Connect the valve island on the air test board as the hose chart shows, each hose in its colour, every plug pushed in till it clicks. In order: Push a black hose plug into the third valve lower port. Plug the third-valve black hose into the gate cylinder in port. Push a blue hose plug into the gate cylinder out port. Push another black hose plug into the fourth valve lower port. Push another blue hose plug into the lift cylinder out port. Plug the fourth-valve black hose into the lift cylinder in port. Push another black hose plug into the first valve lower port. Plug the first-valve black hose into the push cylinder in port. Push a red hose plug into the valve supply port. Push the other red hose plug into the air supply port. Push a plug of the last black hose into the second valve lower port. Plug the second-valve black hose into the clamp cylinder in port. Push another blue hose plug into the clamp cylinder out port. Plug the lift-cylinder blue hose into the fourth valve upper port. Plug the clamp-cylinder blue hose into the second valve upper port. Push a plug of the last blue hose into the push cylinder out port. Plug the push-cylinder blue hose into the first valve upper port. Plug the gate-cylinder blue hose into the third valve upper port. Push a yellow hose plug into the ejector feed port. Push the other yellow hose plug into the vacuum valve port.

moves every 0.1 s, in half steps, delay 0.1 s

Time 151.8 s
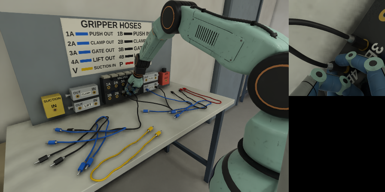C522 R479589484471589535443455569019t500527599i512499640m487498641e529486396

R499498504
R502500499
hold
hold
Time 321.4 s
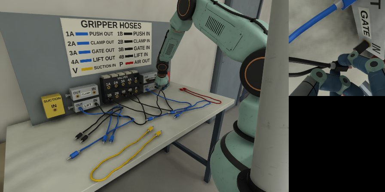C522 R529589507504584555531447579021t500528602i514503643m487504643e546474416

hold
hold
hold
R500482500
R504462499
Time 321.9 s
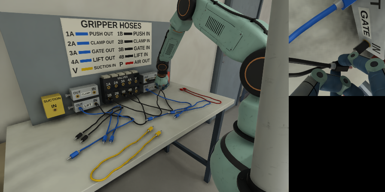C522 R529589507504584555531447579021t500528600i514503643m487505643e546474416

R511448503498498492500
R517444507493496485500
R523454513486494483500
R526466517478492484500
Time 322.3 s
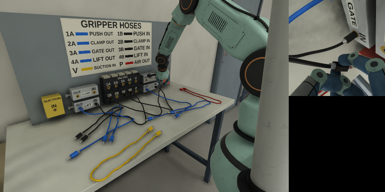C522 R532579507508584553527447580021t500528600i514503643m487505643e548468413

R532474519473490490500
R535478522472486497500
R538482526472482505500
R535486522474478511500
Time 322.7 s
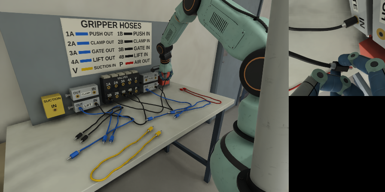C522 R539573511511592538517461590021t500528600i514504643m487505643e552470416

R508492504484466509500
R475498483493452504500
R461500477499444503500
R460504481503442503500
